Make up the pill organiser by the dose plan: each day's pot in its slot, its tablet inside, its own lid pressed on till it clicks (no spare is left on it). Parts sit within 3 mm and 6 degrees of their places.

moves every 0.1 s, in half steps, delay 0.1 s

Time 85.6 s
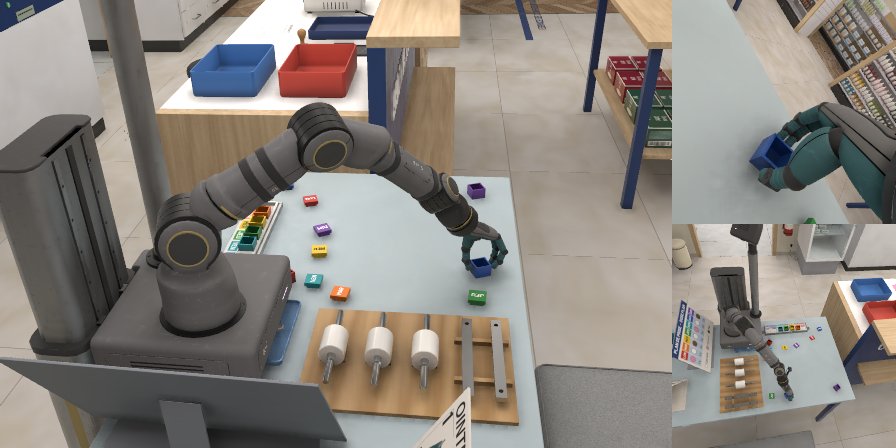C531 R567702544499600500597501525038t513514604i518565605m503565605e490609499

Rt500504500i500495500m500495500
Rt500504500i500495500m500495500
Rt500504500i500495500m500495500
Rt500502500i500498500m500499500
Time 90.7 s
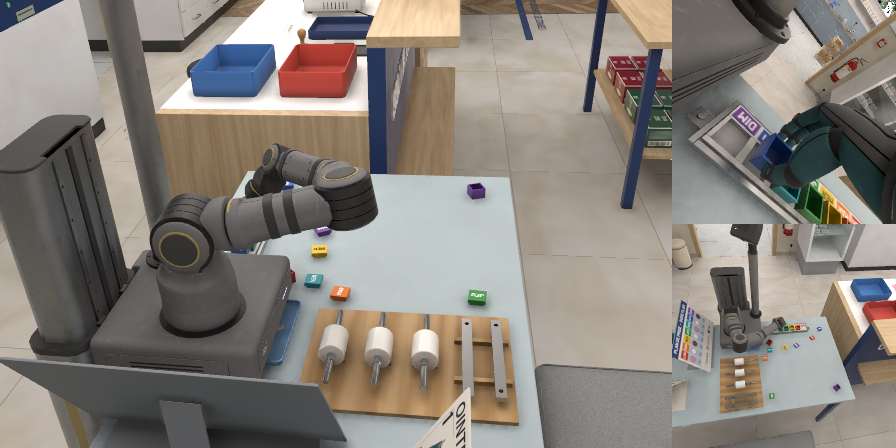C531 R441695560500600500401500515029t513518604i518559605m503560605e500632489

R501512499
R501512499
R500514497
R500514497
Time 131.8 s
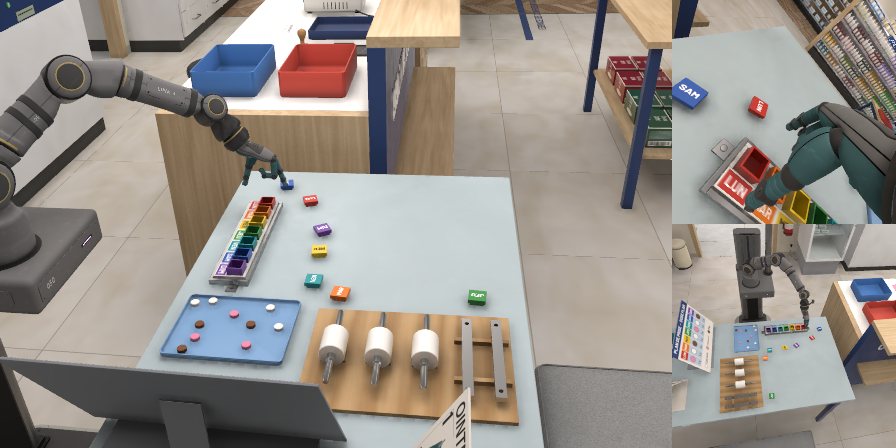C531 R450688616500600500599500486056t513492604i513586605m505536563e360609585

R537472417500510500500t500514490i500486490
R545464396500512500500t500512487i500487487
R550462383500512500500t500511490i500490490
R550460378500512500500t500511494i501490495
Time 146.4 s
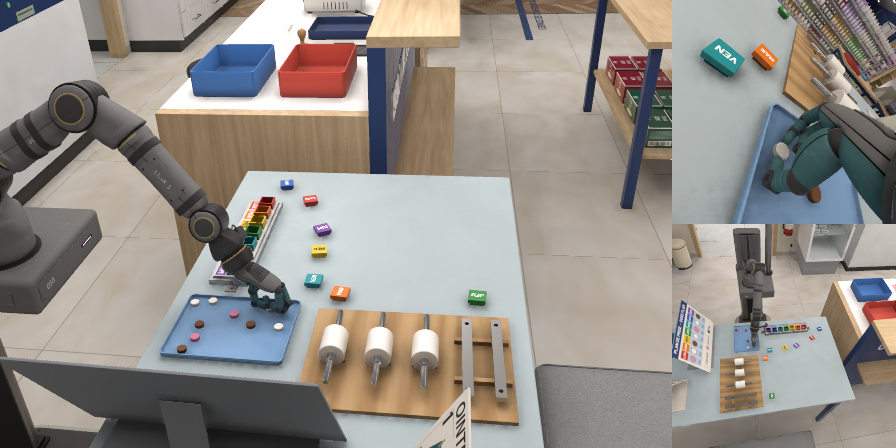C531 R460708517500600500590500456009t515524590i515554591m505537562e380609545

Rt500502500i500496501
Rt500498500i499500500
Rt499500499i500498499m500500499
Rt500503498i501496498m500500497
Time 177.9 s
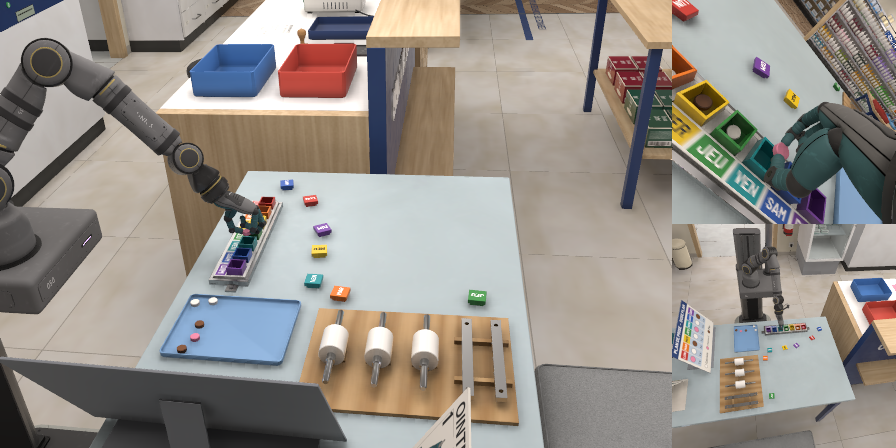C531 R444696571500600500599500486006t515525590i515551591m506537553e360596570

hold
R499510499
R497520500
R497522500
R500518500t501504499i501495498
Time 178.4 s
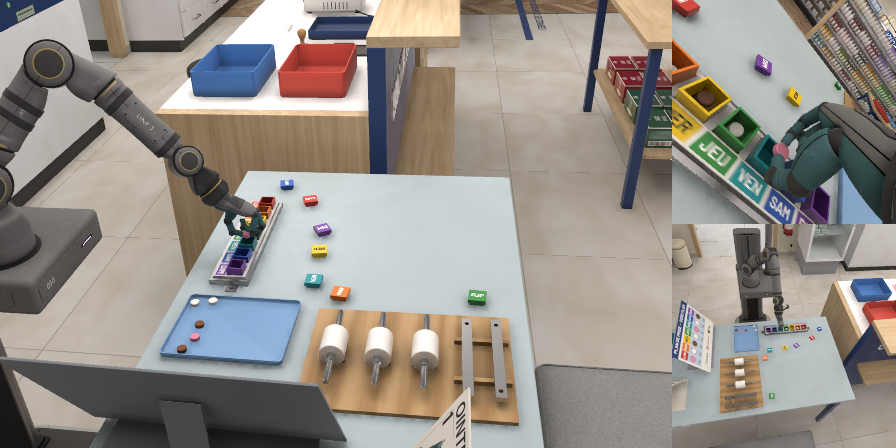C531 R443699571500600500599500486006t515525590i515551591m506537553e361597571

R501510499t500501499i500498499
Rt500499500i500501500
Rt500499500
R499500499t500498500i500502500
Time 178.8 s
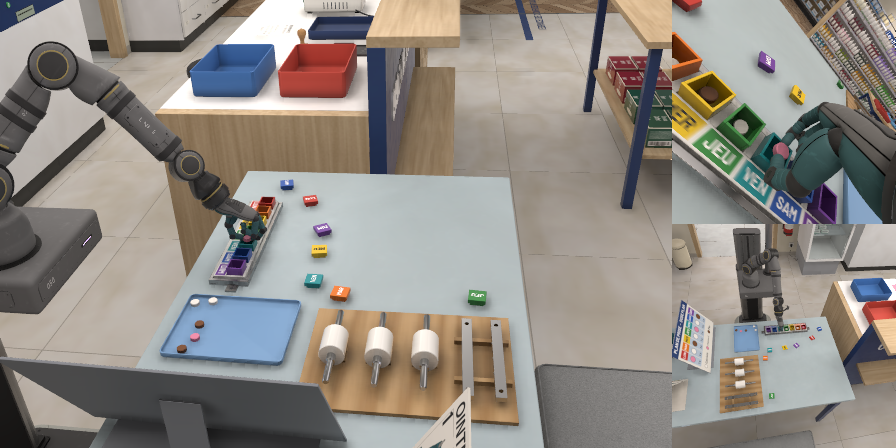C531 R443700571500600500599500486007t515525590i515552592m506537553e362598571

Rt500497500i500502499
Rt499496500i499503500
Rt499497500i499504500m500500501
Rt499500500m500499505
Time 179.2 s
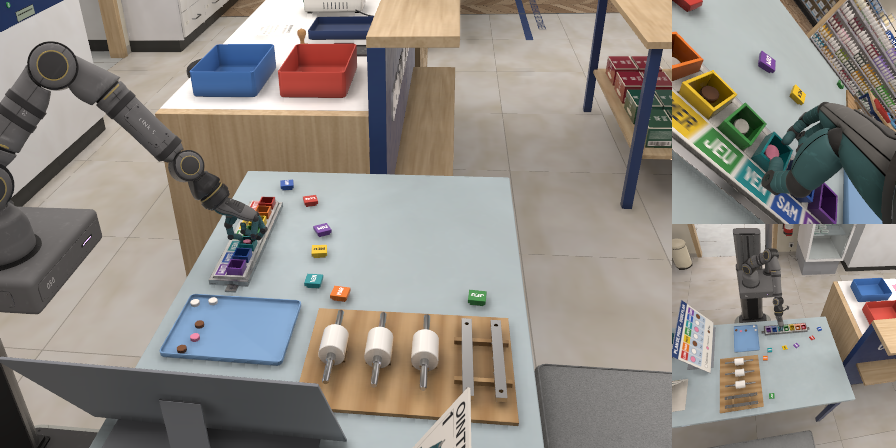C531 R443701571500600500599500486013t514520590i514555591m506537553e362598572

Rt500501500i500502500m500500505
Rm500500505
Rm500500503
hold
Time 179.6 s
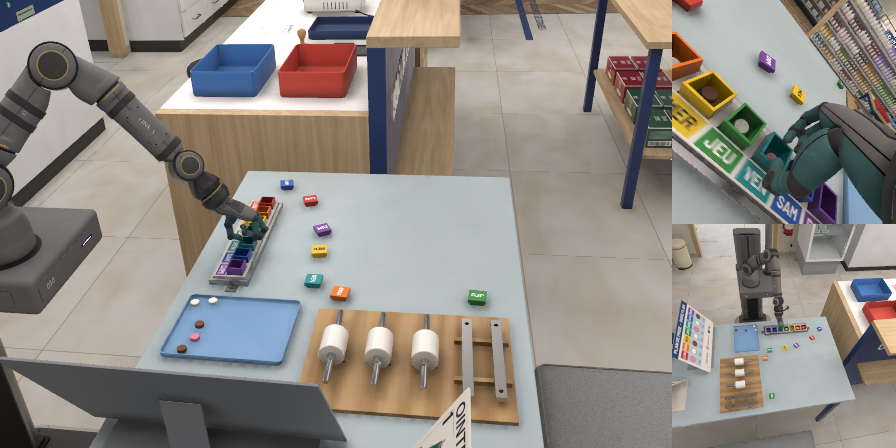C531 R443701571500600500599500486013t514521590i514557591m506537559e362598572

hold
R502464496t499495500i499505500m500500502
R506430489
R520410463501492501500t500496500m500500502
R537410436501484501500m500500502
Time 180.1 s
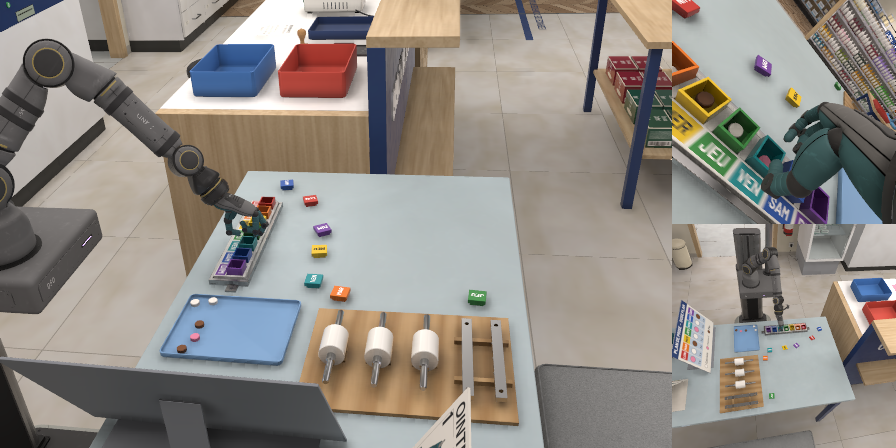C531 R444693570500600500599500486019t513517590i514561592m505537561e359593566

R552416412500478500500
R561422401500474500500
R562428396500474500500
R564430392500472500500
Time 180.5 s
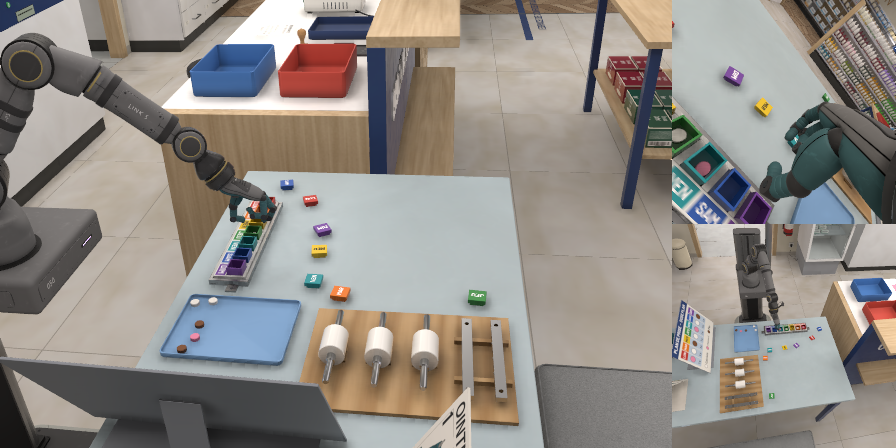C531 R453679555499600499600501500020t514517590i514562592m505536562e362589544

R560432391501470499500
R556434389501468499500
R542446386503458500500
R525460388503448500500
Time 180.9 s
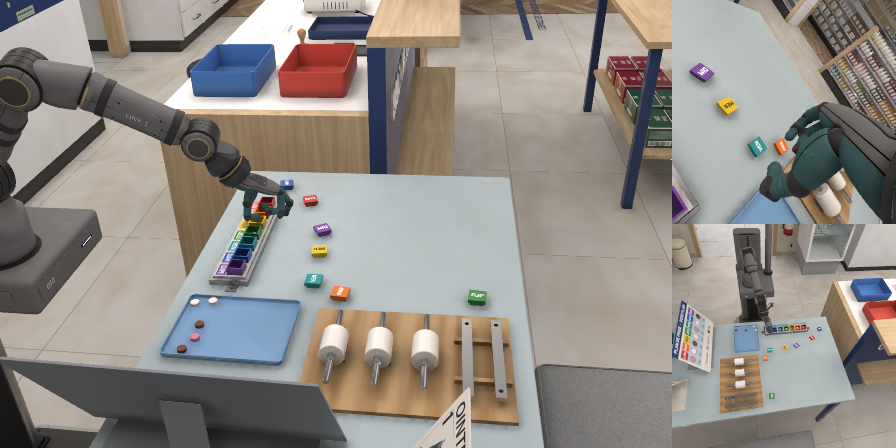C531 R463667537499600499598501518020t514517590i514562592m505536562e365593526

R494488408501434499500
R466512436501424499500
R436542469501418499500
R415562491501418499500
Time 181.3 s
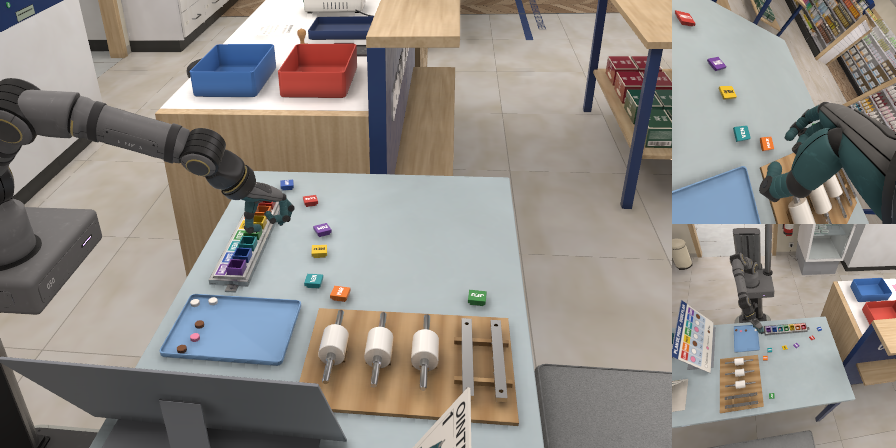C531 R461666522500600500583501555020t514517590i514562592m505536562e365601510

R399576508500420500500
R396582517500422500500
R403580519500420503500
R416576518500424503500
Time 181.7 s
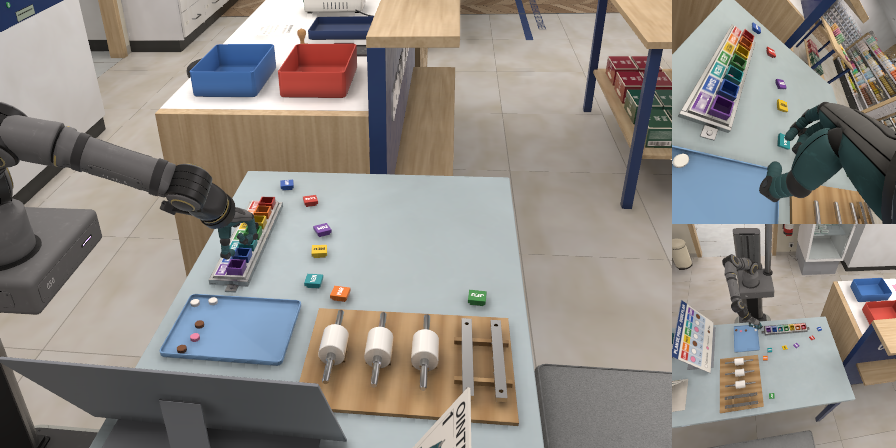C531 R444679523501600500548500588020t514517590i514562592m505536562e361605501

R430578515500446503500
R444578513
R464556508499490501500
hold
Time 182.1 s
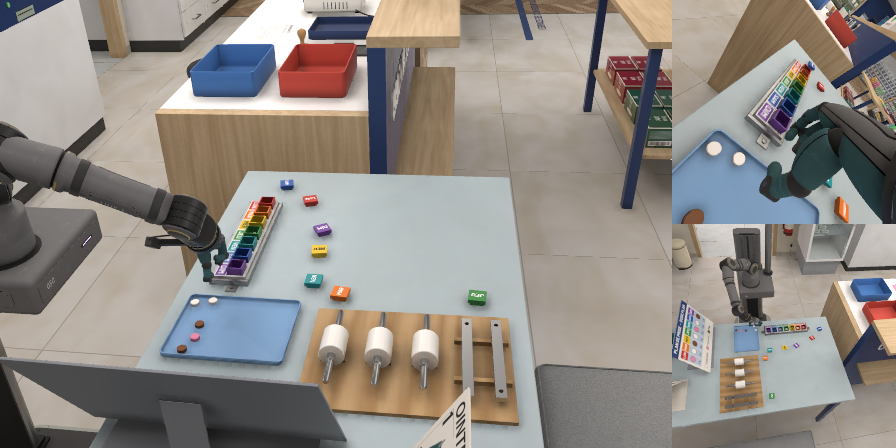C531 R433692525500600500520500598020t514517590i514562592m505536562e361610498

hold
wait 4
R500500500
hold
hold
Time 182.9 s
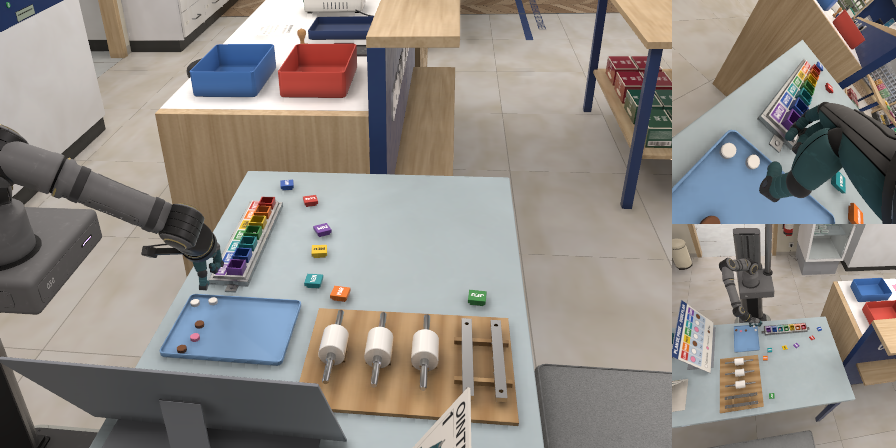C531 R431694526500600499519501598020t514517590i514562592m505536562e361610498

R499522501503500500500
R499544501t500503500i500497500
R499560501t500502500
R499560501i500498500
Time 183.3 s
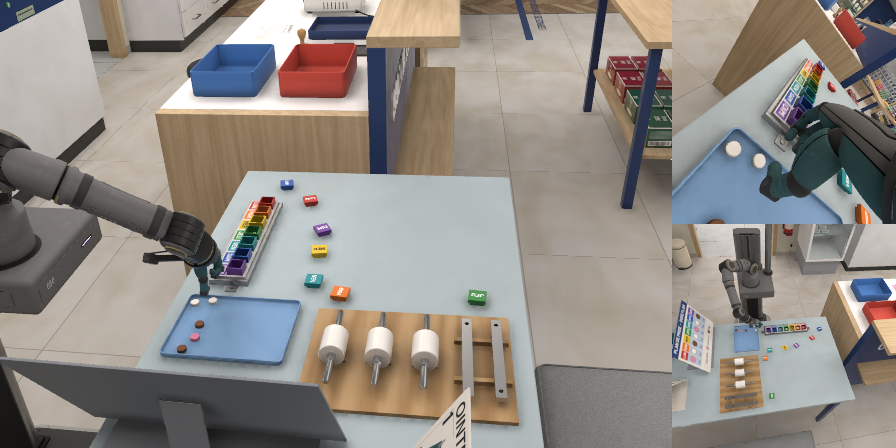C531 R431700526500600501519499598017t514518590i514560592m505536562e362613496

R499552501t500501500i500499500
R500540500t500504499i500496499m500500498
R500524500t500499500i500499500m499500500
Rt500499500i500501500
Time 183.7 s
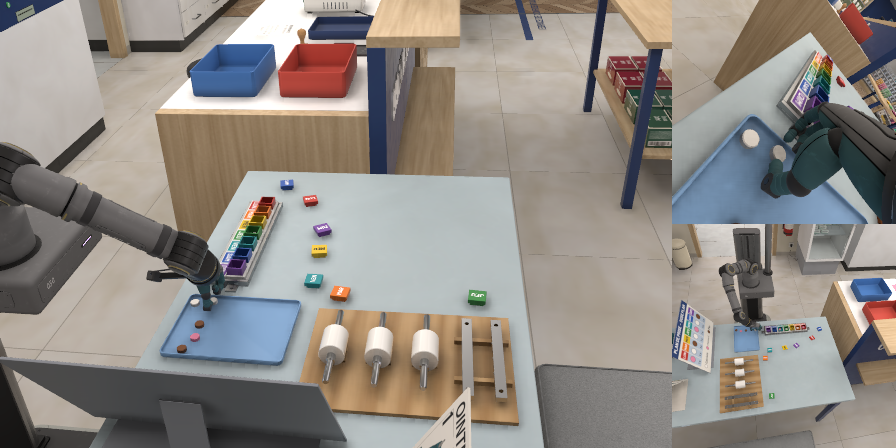C531 R431708526500600501519499598014t514521590i514558591m505537561e364618495

Rt500499500m500500501
Rt500502500i500497500
Rt501504500i501495500
hold
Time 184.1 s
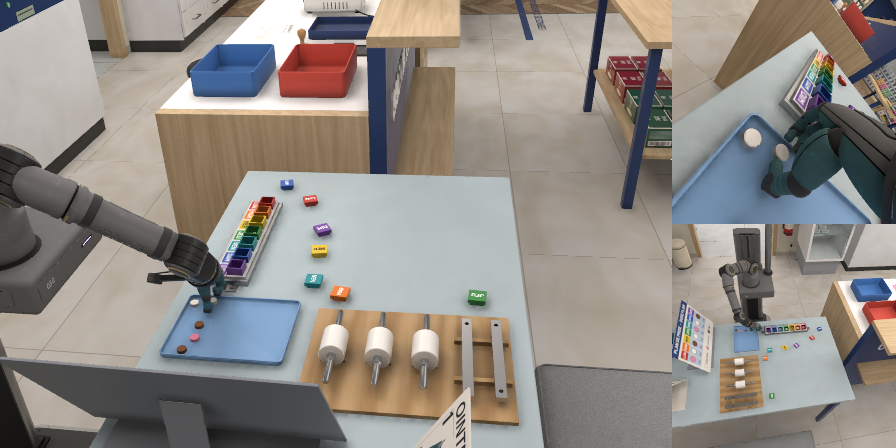C531 R431708526500600501519500598013t514521590i514557592m505536562e364618495

Rt501504500i500501500
Ri499501500
hold
Rt499498500i500497499
Rt500500499i501495498m500500498
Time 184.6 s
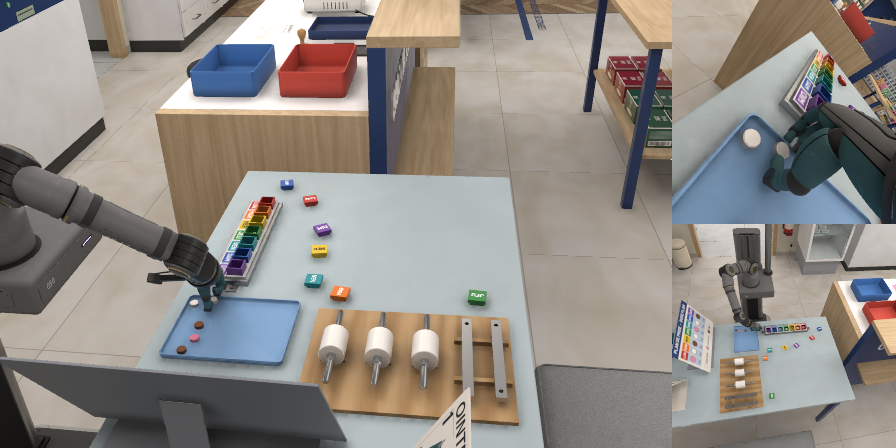C531 R431708526500600500519500598009t515524590i514557592m505536562e364618495

Rt500503498i501493497m500500497
hold
Rt501505499i501495499m500500497
Ri501495499m500500497
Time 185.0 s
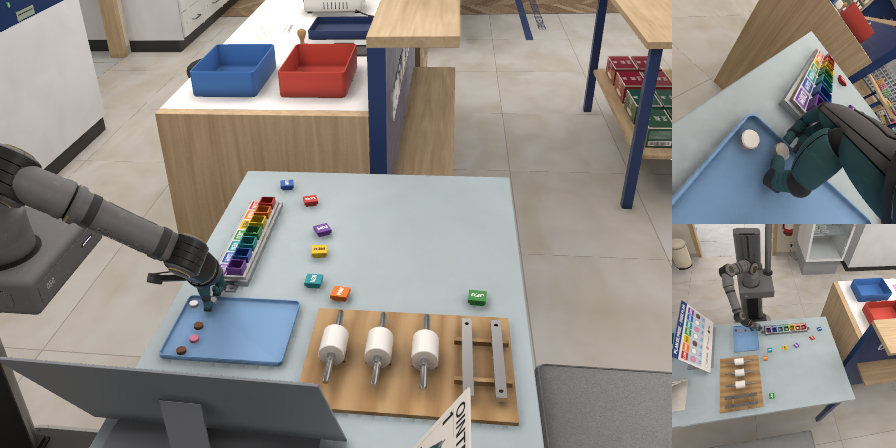C531 R431708526500600501519500598008t514524589i515554590m505537560e364618495

Ri501494499
Rt500506498i501494498m500500497
hold
Rm500500498
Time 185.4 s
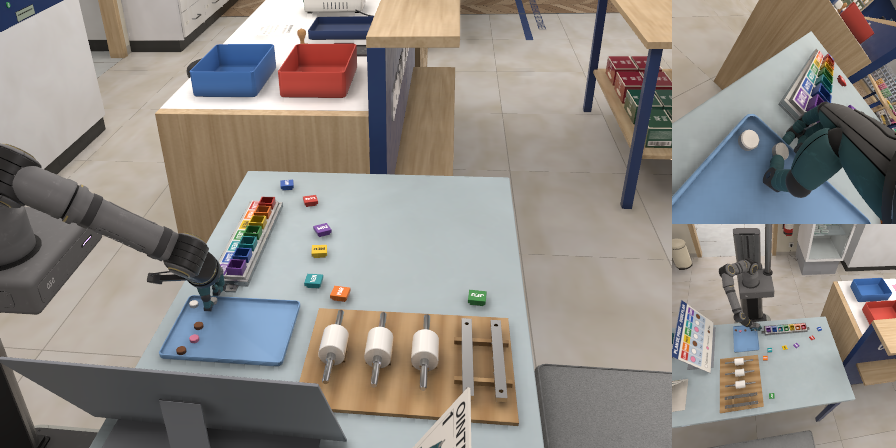C531 R431708526500600501519499598008t515524590i515553591m505537556e364618495

Rm500500498
hold
Rm500501498
Rt501504498i501495498
Rt500501500i500498500m500500501
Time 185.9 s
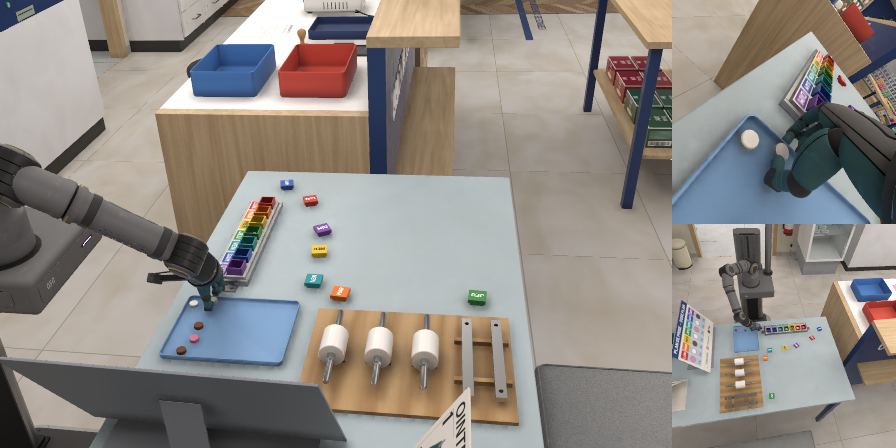C531 R431708526500600501519499598008t514524590i515553591m505537553e364618495

Rt500499500i500501500
Rt500498500
Rt500498500i500502500
Rt500497500i500503500
Rt499494501i499507500m500500501
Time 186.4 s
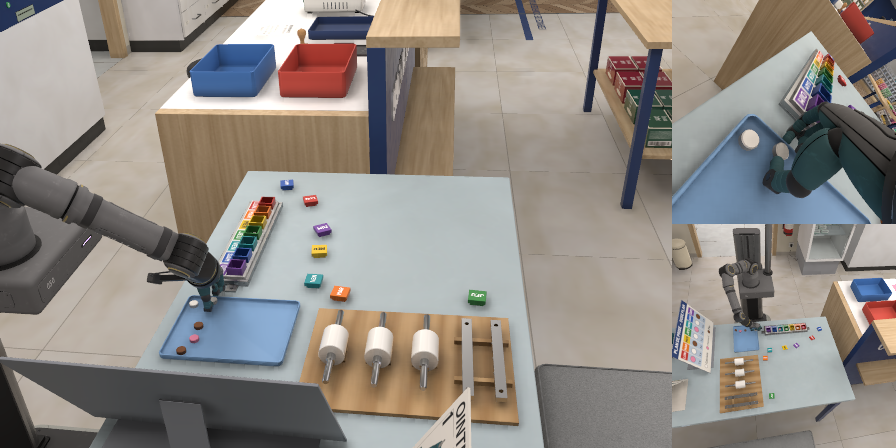C531 R431708526500600501519499598010t514523590i515555592m505537555e364618495

Rt499492500m500499504
Rt499493500m500500505
Rt499494500m500500505
R500494500t500497500m500500504
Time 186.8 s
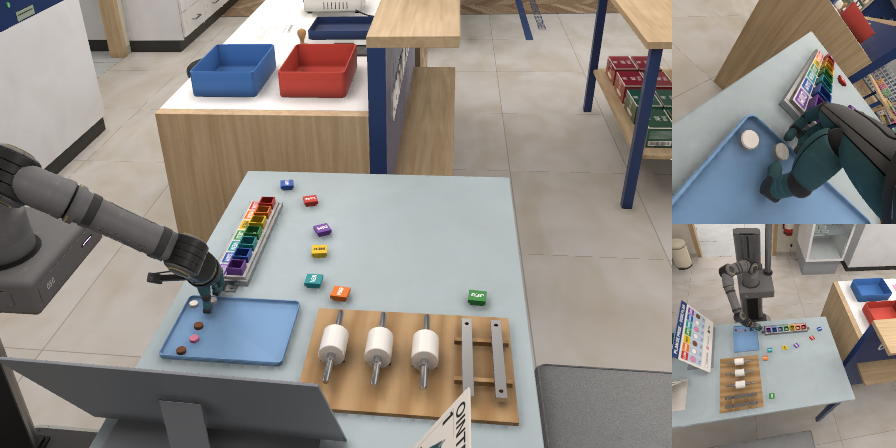C531 R431708526500600500519500598021t513515590i514562592m505536559e364618495

R500472500m500500503
R501446499t501501501
R501428499t501503501
R500426497t501503500
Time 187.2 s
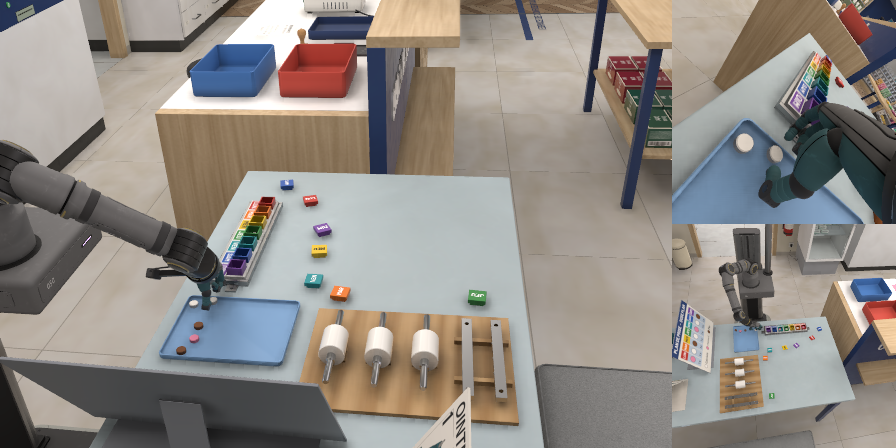C531 R431702526500600500519500598023t514513591i514562592m505536562e362613496

R499448499t500503500
R500474500
R500492500
hold
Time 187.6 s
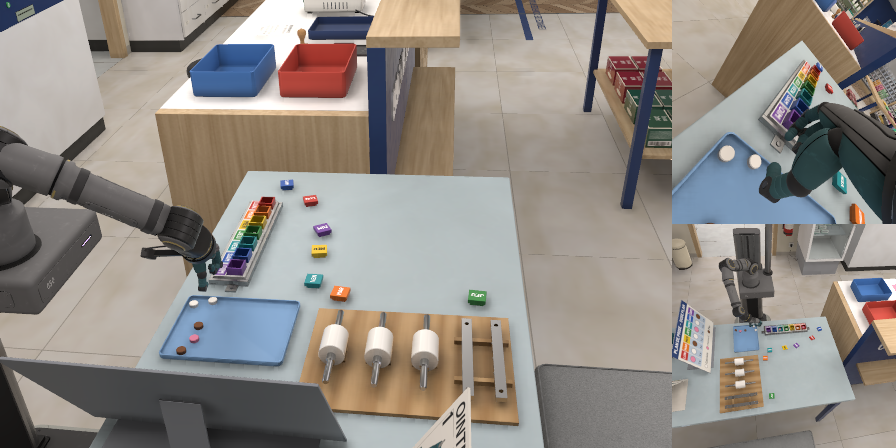C531 R431694526500600500519500598020t514516591i514562592m505536562e361610497

hold
R500522500499500499500
R500542500t500502500i500498500
R499558501t500501499i500498499
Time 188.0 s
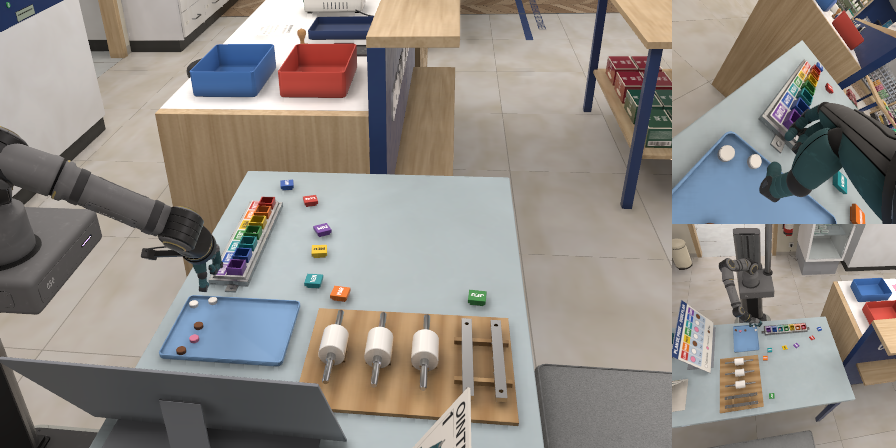C531 R431697526500600500519500598019t514517591i514562592m505536562e361611497

R500560500t500504499i500495499m500500498
R500552500t500499500i500499500m500500501
R500540500t500502500i500498500m500500499
R500524500t500500501i500501500m500500501
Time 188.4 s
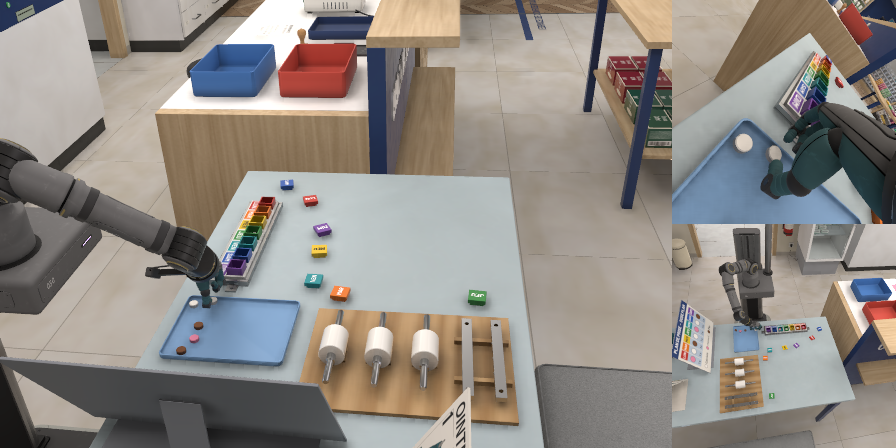C531 R431707526500600500519500598016t514519590i514558591m505536562e364617496

R500510500t500501500i500501500
hold
Rt500502500i500497501
Rt501505500i501496501
Ri501495500
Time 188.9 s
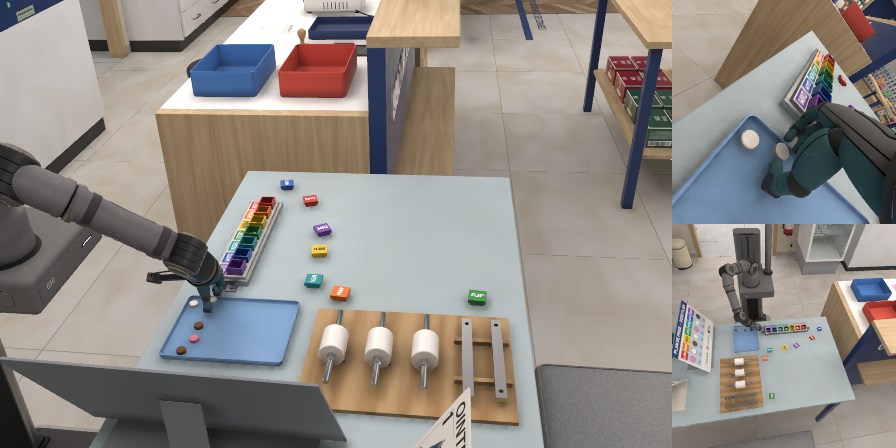C531 R431708526500600500519500598014t514520591i514558592m505536562e364617496

Ri501495500
Ri500495500
Rt500498499i500499499
Rt500501499i500497498m500500499
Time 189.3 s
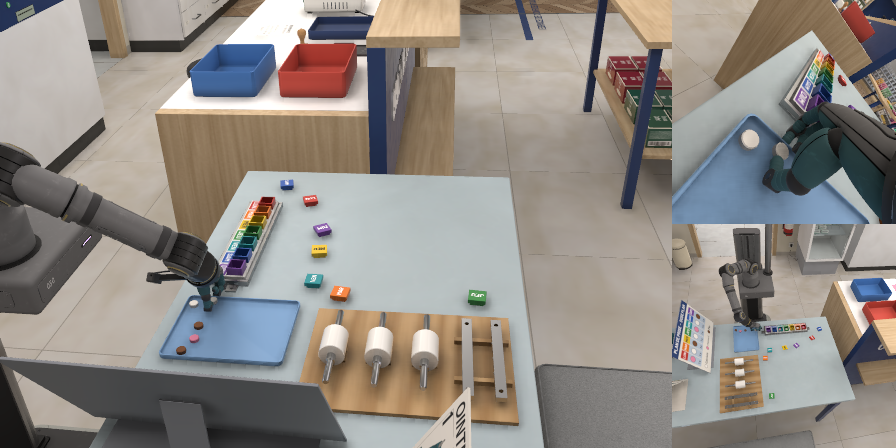C531 R431708526500600500519500598009t514523591i515554592m505536562e364617496

Rt500504498i501495497m500500497
Rt500505498
Rt500506498i501494498m500500497
Rt501506498m500500497
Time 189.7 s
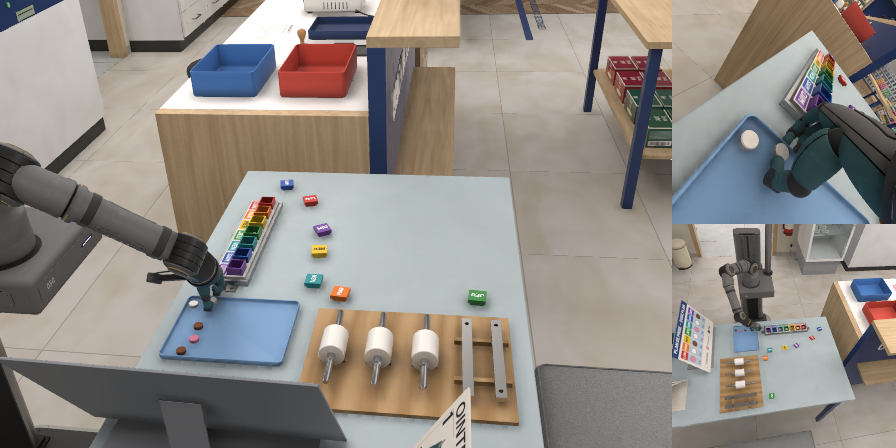C531 R431708526500600500519500598008t514524590i515553591m505536559e364617495

hold
Ri501493497m500500497
hold
Rm500500497
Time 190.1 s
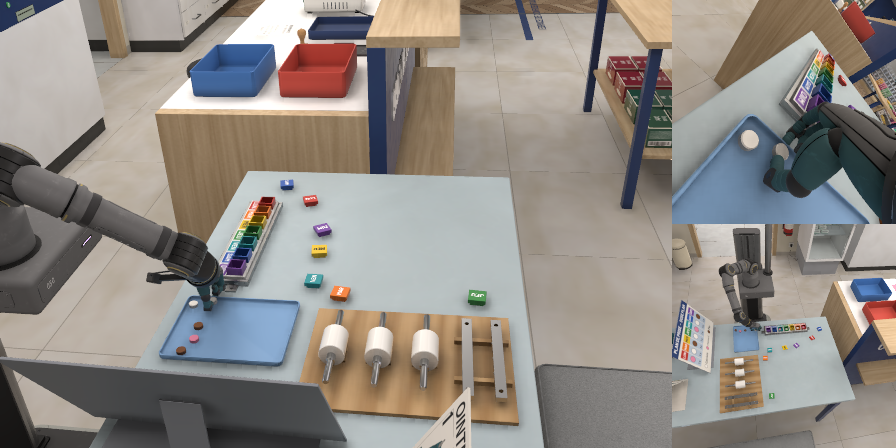C531 R431708526500600500519500598008t514524590i515553592m505537556e364617495

hold
Rt500503499i500497499m500500499
Rt499500500i500499500m500500501
Rt500499500i500501500m500500502
Rt500498500i500502500
Rt500497500i500502499
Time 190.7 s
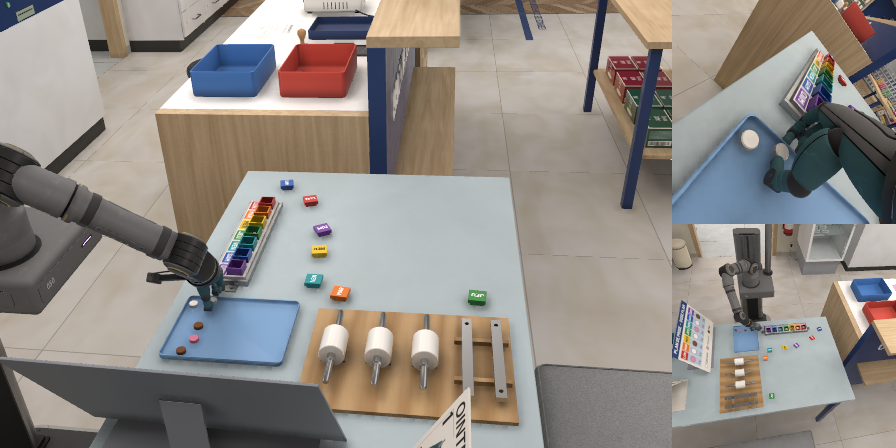C531 R431708526501600500519500598009t514523591i515554592m505536555e364617495

Rt500497500i500503500
Rt499493500i499507500m500500502
Rt499495500m500500504
Rm500500505
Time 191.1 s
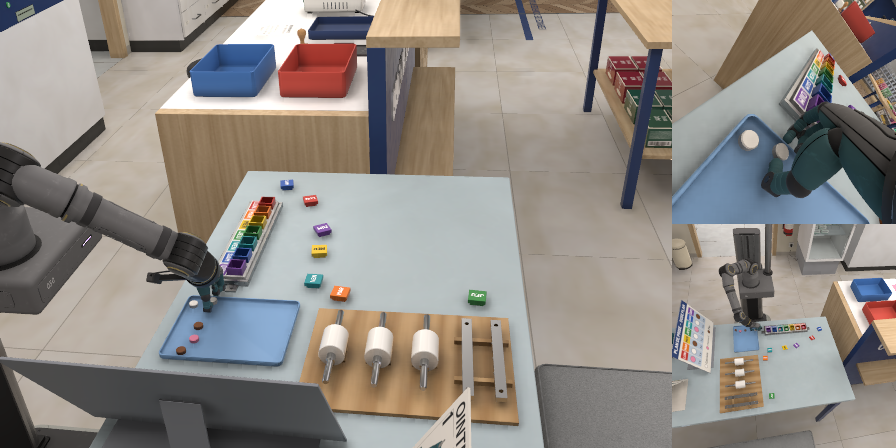C531 R431708526500600500519500598015t514519591i514557592m505536556e364617495

Rt500499500m500500504
R500484500m500500503
R500458500
R500436500t500501500
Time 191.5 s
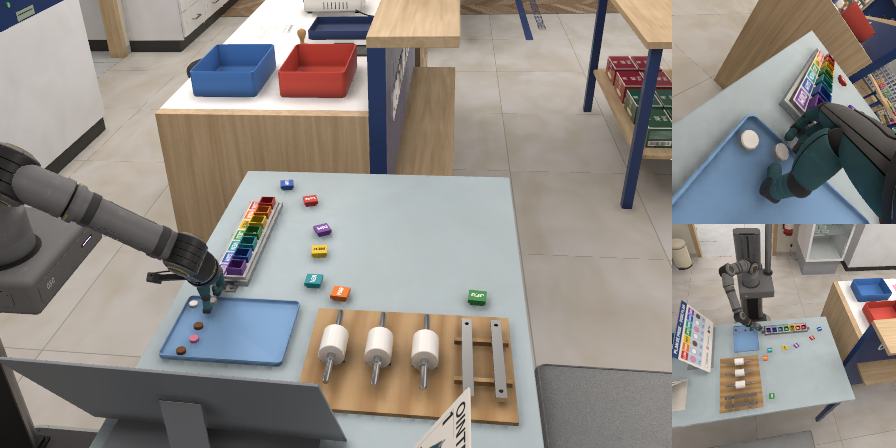C531 R431707526500600500519500598020t513516590i514562592m505536562e363616496

R500424500
R500436500
R500460500
hold
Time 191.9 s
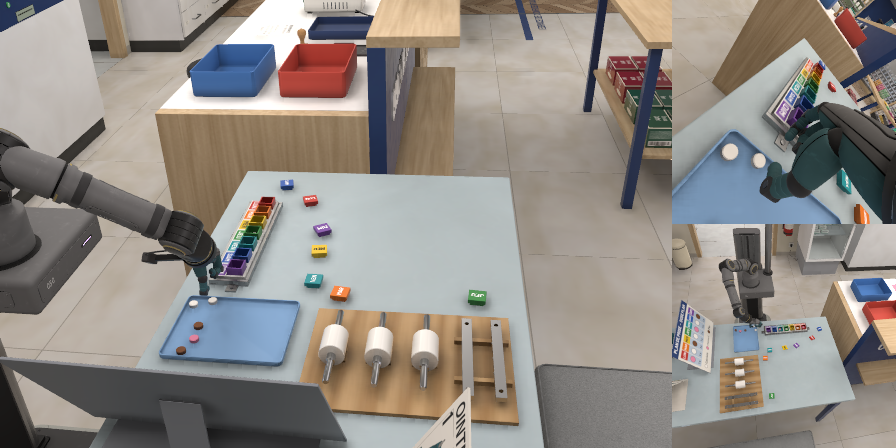C531 R431695526501600500519500598020t513517590i514562592m505536562e360610497

R500496500501500501500
hold
hold
hold
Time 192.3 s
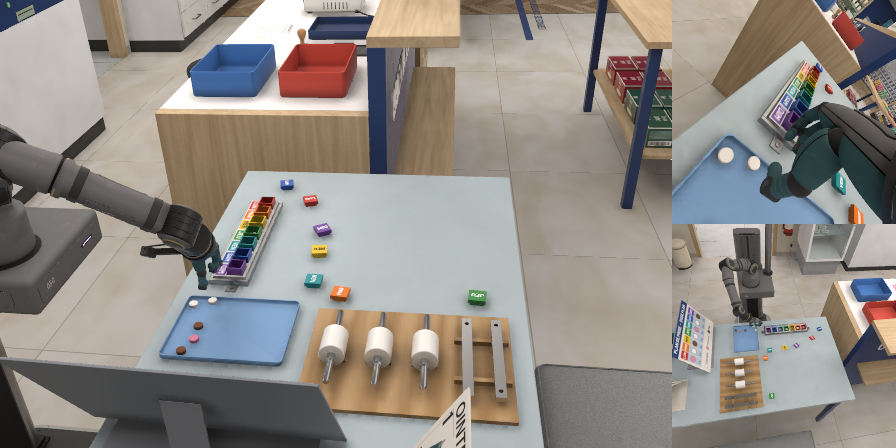C531 R431694526500600500519500598020t513517590i514562592m505536562e360609497

R500522500
R501544499t500503500i500497500
R501560499499498501500t500502500i500497499
R501560499i500498500
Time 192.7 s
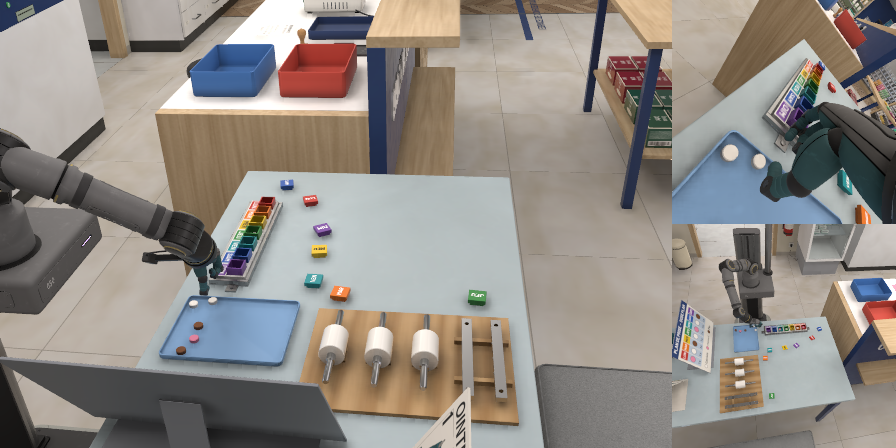C531 R431700526500600500519500598017t514518591i514560592m505536562e362613497

R500552500i500498499
R500540500t501503499i501496499m500500498
R500524500t500499500i500499500m500501500
Rt501500500i500501500
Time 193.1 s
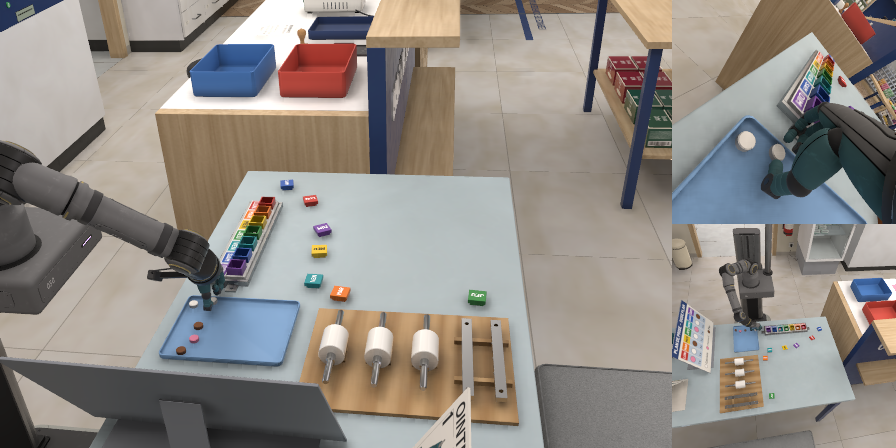C531 R431708526499600500518500598014t514520590i514557591m505537561e365617496

Rm500500501
Rt500502500i500497500
Rt500505500
Ri500496500
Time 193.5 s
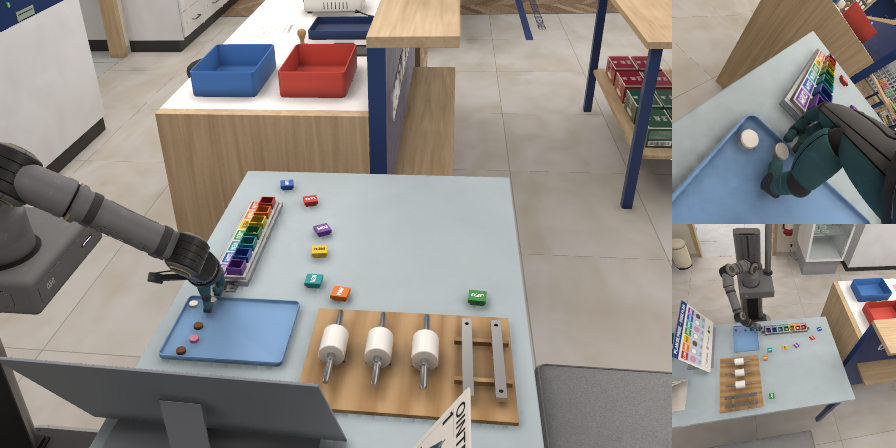C531 R431708526499600500518501598014t514520590i514557591m505537562e365618496

Ri500496500
Rt500503500i500496500
Rt500498500i500500501
Rt500500499i500498499
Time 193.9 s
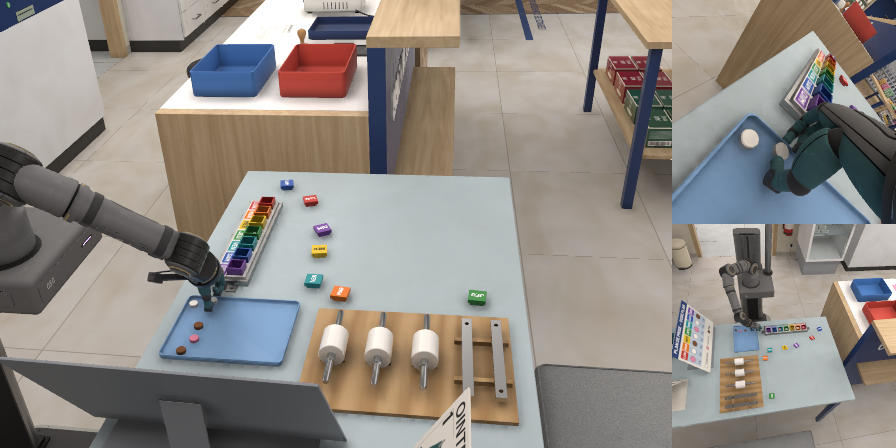C531 R431708526500600500518501598009t514523591i515554592m505537562e365618496

Rt501503499i501496498m500500497
Rt501505498i501495497
hold
Rt500506498i501494498m500500497
hold
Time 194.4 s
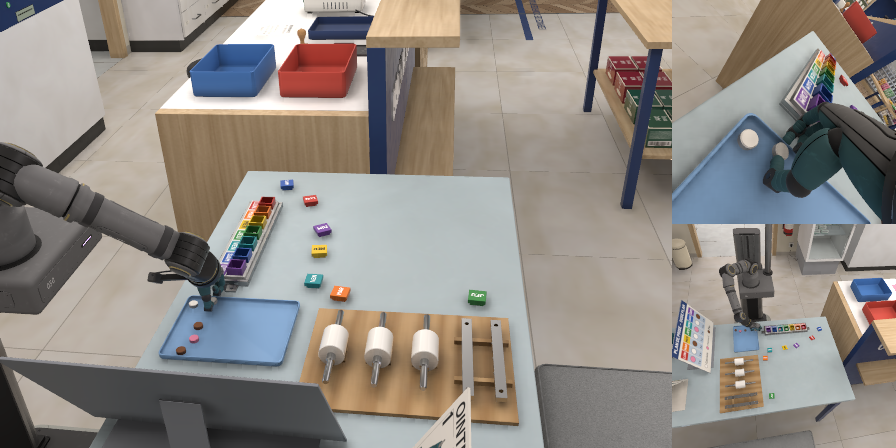C531 R431708526499600500518501598008t514524590i515553591m505537559e365618496

Rm500500497
Rm500500497
hold
Rm500500498
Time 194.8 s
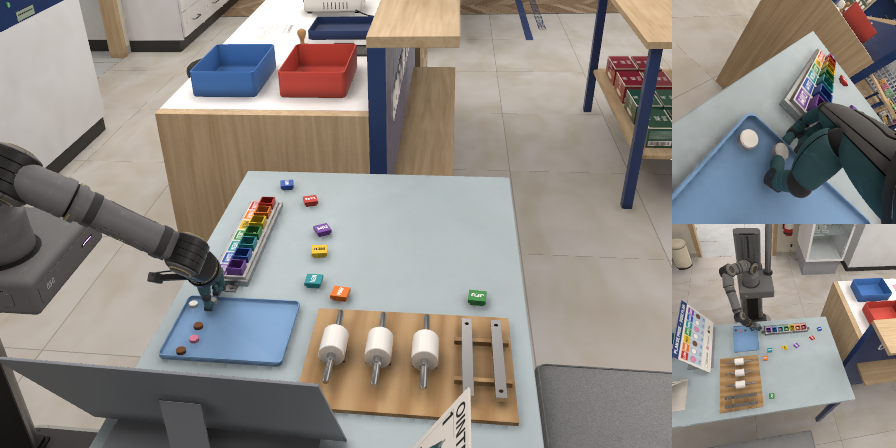C531 R431708526500600500518500598008t514524590i515553591m505537556e365618496

Rt501504498i501496498
Rt500501500i500499500m500500501
Rt500499500i500501500
Rt500498500i500501500
Rt500497500i500502500
